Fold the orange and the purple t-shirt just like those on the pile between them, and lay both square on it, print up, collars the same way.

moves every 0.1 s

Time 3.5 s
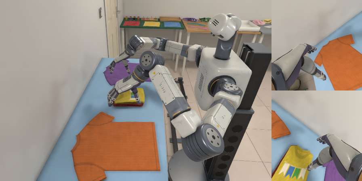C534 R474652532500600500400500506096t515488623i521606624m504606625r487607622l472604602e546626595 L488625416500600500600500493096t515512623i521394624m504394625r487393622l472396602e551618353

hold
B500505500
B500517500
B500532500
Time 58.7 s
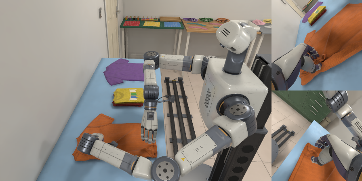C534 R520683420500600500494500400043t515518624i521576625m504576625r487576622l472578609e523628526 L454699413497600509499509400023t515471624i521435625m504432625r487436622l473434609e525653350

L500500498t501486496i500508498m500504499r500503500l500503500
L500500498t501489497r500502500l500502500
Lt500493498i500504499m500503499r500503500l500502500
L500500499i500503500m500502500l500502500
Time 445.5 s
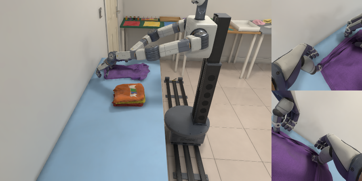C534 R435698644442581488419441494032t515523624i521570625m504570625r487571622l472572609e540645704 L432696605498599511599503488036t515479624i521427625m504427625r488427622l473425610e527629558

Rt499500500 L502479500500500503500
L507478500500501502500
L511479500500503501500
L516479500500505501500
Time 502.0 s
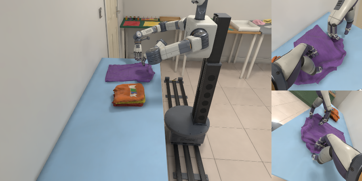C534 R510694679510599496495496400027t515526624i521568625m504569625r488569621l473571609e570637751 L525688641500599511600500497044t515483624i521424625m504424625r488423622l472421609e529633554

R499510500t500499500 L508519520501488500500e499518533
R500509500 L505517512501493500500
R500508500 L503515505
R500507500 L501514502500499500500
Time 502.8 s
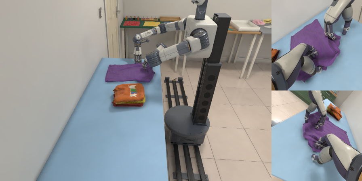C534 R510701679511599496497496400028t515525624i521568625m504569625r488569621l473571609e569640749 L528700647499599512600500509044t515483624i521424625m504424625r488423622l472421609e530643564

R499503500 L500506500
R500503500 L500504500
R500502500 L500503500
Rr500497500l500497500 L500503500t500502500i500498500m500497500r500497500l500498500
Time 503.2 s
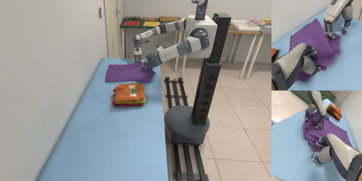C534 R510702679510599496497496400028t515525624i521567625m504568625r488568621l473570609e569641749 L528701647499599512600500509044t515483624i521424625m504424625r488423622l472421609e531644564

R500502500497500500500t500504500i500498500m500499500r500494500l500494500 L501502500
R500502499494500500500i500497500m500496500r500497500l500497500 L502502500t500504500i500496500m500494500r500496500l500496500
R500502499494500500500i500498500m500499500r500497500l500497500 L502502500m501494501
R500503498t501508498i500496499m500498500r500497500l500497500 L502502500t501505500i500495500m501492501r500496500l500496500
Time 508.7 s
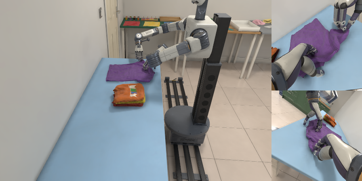C534 R513698688511597477500477403000t515543622i520557625m504554624r488552621l473553609e577641754 L531701647498599512600501509074t515498624i521409625m504409625r488408622l473410609e531644566

R498501506499500500500
R499501504499500500500
hold
hold
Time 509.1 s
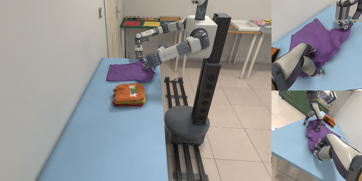C534 R513698690510596476500475403000t515543622i520557625m504554624r488552621l473553609e577642754 L531701647498599512600501509074t515498624i521409625m504409625r488408622l473410609e531644566

hold
L499501499500500495500t500499500i500501500m500501500r500501500l500497499
L497499499501500491500t500496500i500504500m500504500r500504500l499500500
L495499499501500489500t500494500i500502500m500502500r500506500l500503500
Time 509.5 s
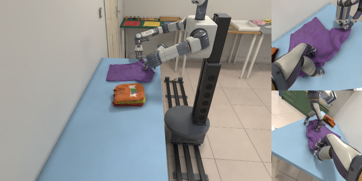C534 R513698690510596476500475403000t515543622i520557625m504554624r488552621l473553609e577642754 L531701647503599512599496509072t515497624i521410625m504409625r488410622l473409609e531644564

L495499499501500490500i500504500m500505500r500504500
L495500500501500491500t500496500i500504500m500505501r500503500l500502500
L495500500501500493500t500495500i500503500m500501501r500504500l500503500
L496501499501500495500i500504500m500504501r500504500l500503500
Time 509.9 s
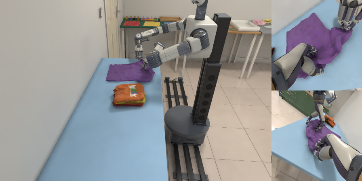C534 R513698690510596476500476403000t515543622i520557625m504554624r488552621l473553609e577642754 L529700647514598513598484509061t515491624i521415625m504414625r488415622l473414609e531643561

L496502499501500496500t500497500i500502500m500501500r500505500l500504500
L496502499t500492500i500504500m500502500r500505500l500504500
L497502500500500499500t500496500i500505500m500504501r500505500l500505500
L498503500499500502500t500496500i500505500m500504501r500504500e498496502
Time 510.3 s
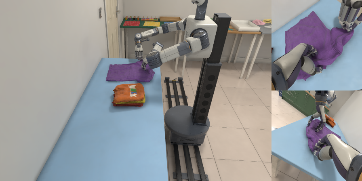C534 R513698690510596476500476403000t515543622i520557625m504554624r488552621l473553609e577642754 L528700647517598514598482509051t515485624i521419625m505419624r488420622l473419609e531643560

L499503500499500505500t500498500i500505500m499504501r500503500l500503500e499498503
L501504500499500509500t500499500i500501500m499500500r500504500l500503500
L502505500499500512500t500494499i500503499m500501500r500504500l500504500
L503505500499500514500t500499500i500502500r500504500l500504500
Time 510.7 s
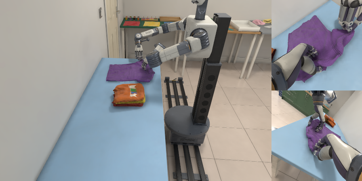C534 R513698690510596476500476403000t515543622i520557625m504554624r488552621l473553609e577641754 L527701647505599513599494509043t515481624i521424625m504423624r488426622l473424609e531643562

L503505500499500513500t500494500i500504500m500501501l500503500
L502503500499500508500t501491499i500506500m500503501r500502500l500502500
Lm500502500r500502500l500502500
L500503500t500497500i500501500m500501500r500499500l500499500
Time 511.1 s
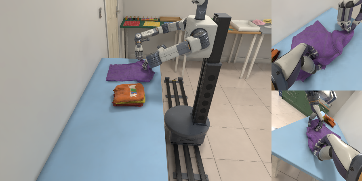C534 R513698690510596476500476403000t515543622i520557625m504554624r488552621l473553609e577641754 L528702647493599511599506509030t516473623i521430625m504426625r488429622l473427609e531644565

L502503500t499507501i500495500m500497500r500495500l500495500
L503502500t499513501i500491500m500494500r500491500l500492500
L504503500i500494500m500496500r500494500
L504503500500500499500t499517501i500493500m500493501r500493500l500495500e499499502
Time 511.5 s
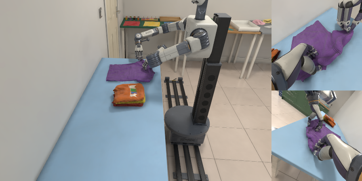C534 R513698690510596476500476403000t515543622i520557625m504554624r488552621l473553609e577641754 L528702647493599512599506509041t515478623i521423625m504421625r488422622l473420609e531644565

L504503500t499516501m500496501r500496500l500496500
L504503500t499519500i500494500m500494500r500494500l500496500
L504504500t499516500l500495500
L504504500t499516499i500495500m500494500r500495500
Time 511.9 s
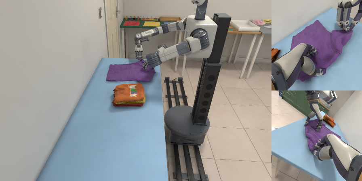C534 R513698690510596476500476403000t515543622i520557625m504554624r488552621l473553609e577642754 L530702647494599512599505509062t515493624i521416625m504415625r488415622l472414609e531644566

L504504500499500499500t500514499i500495500m500495500r500495500l501496500
L504504500i500496500
L503503500t500506499
Lt500502500i500502500m499500500r500503500l500501500
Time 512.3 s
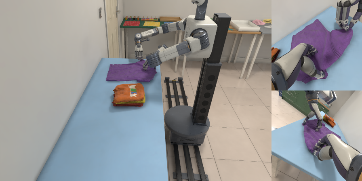C534 R513698690510596476500476403000t515543622i520557625m504554624r488552621l473553609e577642754 L531702647495599511599504510077t515503624i521411625m504411625r488411622l473410609e531644566

Lt500492501i500505500m500502500r500507500l499505500
Lt500485501i500507500m500503500
Lt500483501i500507500m500504500l500503500
Lt500487501m500504500r500503500l500503500
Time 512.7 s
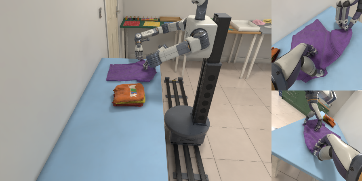C534 R513698690510596476500476403000t515543622i520557625m504554624r488552621l473553609e577642754 L531702647495599512599504509063t515495625i521418625m504414625r488417622l472415609e531644566

Lt500492500i500503500m500504500r500505500l500505500
Lt500496500m500504500r500506500l500505500
L500504499500500501500t500497500l500504500
Li500502500m500503500r500504500l500503500
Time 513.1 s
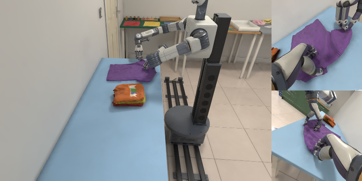C534 R513698690510596476500476403000t515543622i520557625m504554624r488552621l473553609e577642754 L531702647495599512599504509056t516491625i521421625m504418625r488422622l473421609e531645566

Lt500498500i500501500l500503500
Li500501500r500502500
hold
Lm500502500r500502500l500501500
hold
L499503500l500501500
L499502500t499500500i500498500m500499500r500497500l500498501
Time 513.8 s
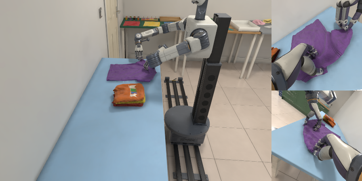C534 R513698690510596476500476403000t515543622i520557625m504554624r488552621l473553609e577642754 L531702647495599512599504509054t516491625i521422625m504421625r488427622l472425609e531645566

L499499500500500500500i500496500m500497500r500493500l500493501
L499495499500501499500t499503500i500491500m500491500r500487500l500487500
L499491500500501498500t499500500i500494500m500495500r500490500l500491499
L499488500500501498500t500502500i500495500m500495500r500493500l500494499
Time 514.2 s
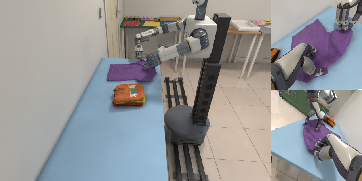C534 R513698690511596476500475403000t515543622i520557625m504554624r488552621l473553609e577642754 L531700647497599512600502508063t515493625i521415625m504414625r488415622l472413610e531644565

R500500500 L498486500500501499500t500499500i500499500m500499500r500498500l500499500
L494485498500504499500
L490484497500506499500t500498500i500502500m500502500r500502500l501502500e495482488
L485482494499510500500t500496500i500503500m500501500l500502500
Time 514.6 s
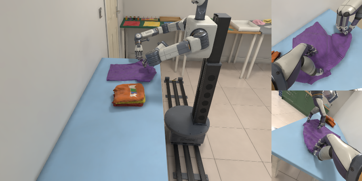C534 R513698690510596476500475403000t515543622i520557625m504554624r488552621l473553609e577642754 L529694647499599512600500504063t515492625i521414625m504414625r488414622l472412610e529639562

L480480492499513500500t500498500m500502500r500502500l500500499
L475480490499516500500t500498500r500502500l500502500
L472481489500518500500i500502500m500502500r500502500l500502500
L471483490500518500500t500498500m500501500r500503500l500503500
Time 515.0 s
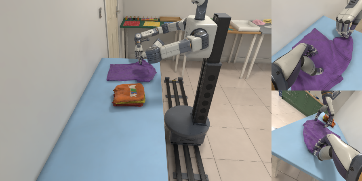C534 R513698690510596476500475403000t515543622i520557625m504554624r488552621l473553609e577642754 L519686643502599510598500482058t515489625i521417625m504416625r488416622l473414609e529629551

L471485491500517500500i500502500m500502500
L472489494499517500500t500498500m500501500r500503500l500503500e504482479
L474492496499516500500t500494499i500504500m500502500r500503500l500503500e503484485
L474494497500515500500t500497500m500505500r500503500e503488488
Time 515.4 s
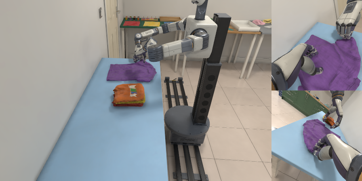C534 R513698690510596476500475403000t515543622i520557625m504554624r488552621l473553609e577642754 L508681640504600509591499459053t515486624i521419625m504417625r488420622l472418609e530622542

L474494497500515500500t500497500m500502500r500503500l500503500e502488492
L473494497500515501500i500502500m500502500
L473494498500515501500t500498500r500503500l500503500
L472495498500515500500t500493499i500504500m500502500
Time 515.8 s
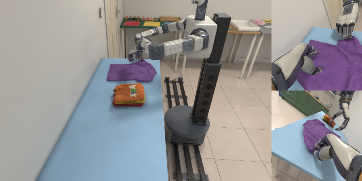C534 R513698690510596476500476403000t515543622i520557625m504554624r488552621l473553609e577642754 L499679639506600508582500442047t515483624i521422625m504420625r488423622l472421609e531618540

L471496498500515500500t500497500m500505500r500503500l500502500
L470497499500515501500
L470497499500515501500t500499500i500502500m500501500r500502500l500502500
L472497500500514501500t500499500m500502500
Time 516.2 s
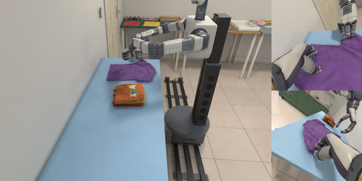C534 R513698690510596476500476403000t515543622i520557625m504554624r488552621l473553609e577642754 L485677639507600506566500425039t515480624i521426625m504425625r488426622l472423609e530617542

L474499500500513501500t500497500i500502500m500501500l500502500
L479500501500511501500t500499500i500501500m500502500l500501500
L484501500499508501500t500497500i500502500
L491500501t500501500i500499500m500502500
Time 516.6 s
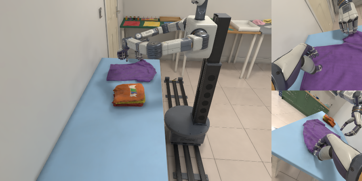C534 R513698690511596476500476403000t515543622i520557625m504554624r488552621l473553609e577642754 L476676639508600505553500415035t515478624i521428625m504426625r488427622l472425609e529620547

L497500500500502500500i500499500
Li500499500
L500500499500500500500
hold
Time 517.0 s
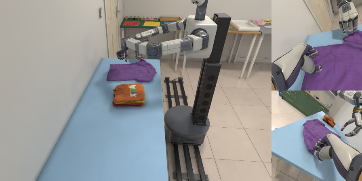C534 R513698690510596476500476403000t515543622i520557625m504554624r488552621l473553609e577642754 L475676639508600505552500414036t515479624i521427625m504428625r488427622l472425609e528620548

hold
R499500499 L500500499e500495499 B500501499
R499500497500499500500 L500500496500499500500e501494496 B500501497
R498500495 L500500493e502499494 B500500494
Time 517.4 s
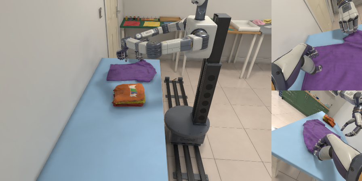C534 R513698689511596476500476403000t515543622i520557625m504554624r488552621l473553609e577642754 L475676638507600504552500415036t515479624i521427625m504428625r488427622l472425609e528619547

R497500493500498500500 L500500492500498500500e503500492 B500500493
R495500492500498500500 L499500491500498500500 B500500491
R495500491500498500500 L499500488500498500500 B500500489
R494500489500498500500 L499500485500497500500 B500500488
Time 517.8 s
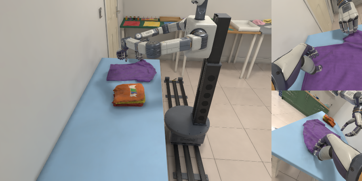C534 R513698690511596476500475403000t515543622i520557625m504554624r488552621l473553609e578643753 L475676639507600505552500414036t515479624i521427625m504428625r488427622l472425609e527619547

R494500488500497500500 L499500484500497500500 B500500486
R493500487500496500500 L499500483500497500500 B500500485
R493500485500496500500e486499491 L499500481500497500500 B500500483
R492500483500496500500 L499500479500496500500 B500500481
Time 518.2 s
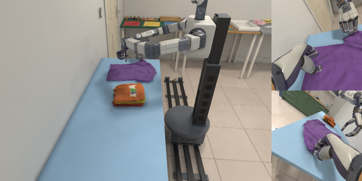C534 R513698690511596476500476403000t515543622i520557625m504554624r488552621l473553609e578644752 L475676639507600505552500414036t515479624i521427625m504428625r488427622l472425609e525619546

R491500483500496500500 L499500477500496500500 B500500480
R491500482500496500500 L499500476500496500500 B500500480
R490500482500496500500 L499500476500495500500e508495480 B500500479
R490500480500495500500 L499500475500495500500 B500500478
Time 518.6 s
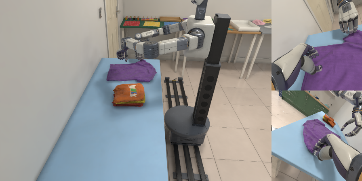C534 R513698690511596476500475403000t515543622i520557625m504554624r488552621l473553609e579645750 L475676639507600505552500415036t515479624i521427625m504428625r488427622l472425609e523618544

R490500480500495500500 L498500474500495500500 B500500477
R490500480500495500500 L498500473499495499500 B500500476
R489500479500495500500 L499500472499495500500 B500500476
R489500479500495501500 L499500473500495500500 B500500476
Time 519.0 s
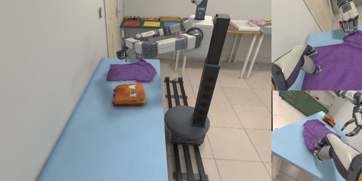C534 R513698690511596475500475403000t515543622i520557625m504554624r488552621l473553609e580646747 L475676639507600504552500415036t515479624i521427625m504428625r488427622l472425609e521617543

R489500478500495501500 L499500472500495500500 B500500476
R490500479500495500500e482498484 L498500473500495500500 B500500476
R490500479500495500500 L498500473500495500500 B500500476
R489500480500495500500 L499501474500495500500 B500500476
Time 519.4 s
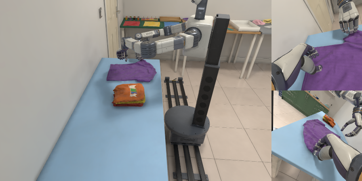C534 R513698690510596475500475403000t515543622i520557625m504554624r488552621l473553609e581646744 L475676639507600504552500414036t515479624i521427625m504428625r488427622l472425609e519617543

R490501480500495500500 L499500474500496500500 B500500477
R490500481500496500500 L499500475500496500500e510495481 B500500478
R491500482500496500500 L499500476500496500500 B500500479
R491499483500496500500 L499500477500496500500 B500500480
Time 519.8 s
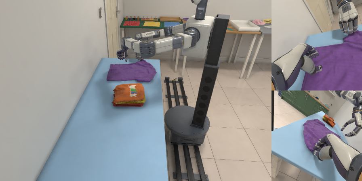C534 R513699690510596475500475403000t515543622i520557625m504554624r488552621l473553609e582647741 L475677640507600504551500414036t515479624i521427625m504428625r488427622l472425609e517616542

R491499483500496500500 L498499478500496500500 B500500481
R492500484500496500500 L498500479500496500500 B500500482
R493500485500496500500e487496487 L499500481500496500500 B500500484
R493500487500497500500 L499500483500497499500 B500500485
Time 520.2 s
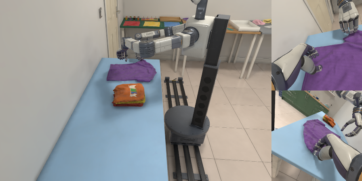C534 R513698690511596475500475403000t515543622i520557625m504554624r488552621l473553609e583646738 L475676639507600504552500414036t515479624i521427625m504428625r488427622l472425609e516615542

R494500489500498500500 L499500485500497499500 B500500486
R495501490501498500500 L499501487 B500500488
R495500492501498500500 L500500488500498500500 B500500490
R496499492500498500500 L500500491500498500500 B500500492
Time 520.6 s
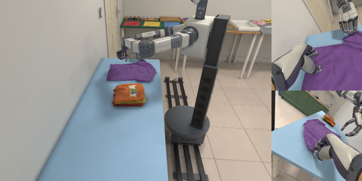C534 R513699690510596476500476403000t515543622i520557625m504554624r488552621l473553609e583645736 L475676640508600505551500414036t515479624i521427625m504428625r488427622l472425609e516615542

R497500494 L499500492 B500500493
R498500496500499500500 L500500495 B500500495
R499500498500499500500 L500500497
hold
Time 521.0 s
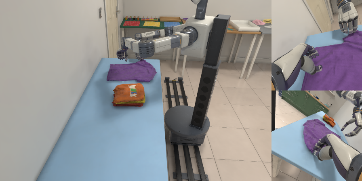C534 R513698690511596476500476403000t515543622i520557625m504554624r488552621l473553609e583645734 L475676640508600504551500414036t515479624i521427625m504428625r488427622l472425609e515615542

L500500499500499500500
L500500500
hold
hold
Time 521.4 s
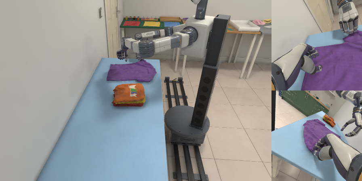C534 R513698690511596476500476403000t515543622i520557625m504554624r488552621l473553609e583645734 L475676639508600504552500414036t515479624i521427625m504428625r488427622l472425609e516615541

R500500500 L496501503500502500500
L490501508500504500500t500499500i500501500r500501500l500501500
L484503513499507500500
L480505517499509501500r500501500
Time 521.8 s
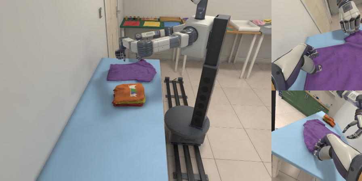C534 R513698690511596476500476403000t515543622i520557625m504554624r488552621l473553609e583645734 L471677643508600503545499411035t515478624i521428625m504428625r488427622l472426609e513616545

L479507518499509501500t500495500i500502500m500501500
L479508518499509501500t500501500i500501500m499500500r500501500l500501500
L479509518499509501500t500496500i500503500m500501500
L479509519500509501500t499500500i500501500m500499500r500501500
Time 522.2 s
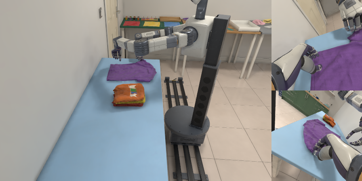C534 R513698690511596476500476403000t515543622i520557625m504554624r488552621l473553609e583645734 L462681651507600501533498406031t515475624i521430625m504429625r488428622l472427609e508619557

L481511519500509500500t500501500m500501500
L481512519499508500500t500501500m500500501r500501500l500501500e491508534
L480514521499509500500m500502500e493508538
L479515523499509501500m500501500r500501500l500501500
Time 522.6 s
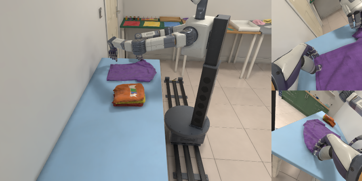C534 R513698690511596476500476403000t515543622i520557625m504554624r488552621l473553609e583645734 L454686659508600499521498402031t515476624i521430625m504429625r488429622l472427609e504623571

L479519525499510501500t500495499i500503499m500501499
L480521524499509500500t500499500i500501500r500501500l500501500
L484521520500507500500t500496500i500502500m500501500
L488519514500505501500t500502500i500498500m500499500
